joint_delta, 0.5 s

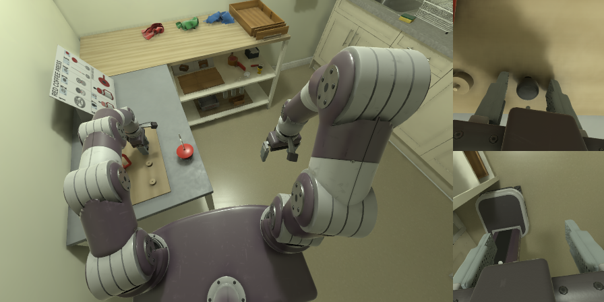R joints 19 -3 29 123 0 31 -19, 310 -273 205, 0 0 -100, 0 -100 0, 94. L joints 9 61 26 44 0 49 80, 580 270 28, -1 0 -100, 100 -2 -1, 52. Torso joints 784. Base. Camera 11 -15 795, 51 -12 -85, -22 -98 0

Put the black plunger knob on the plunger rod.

L500501501500500498500460 B500500500
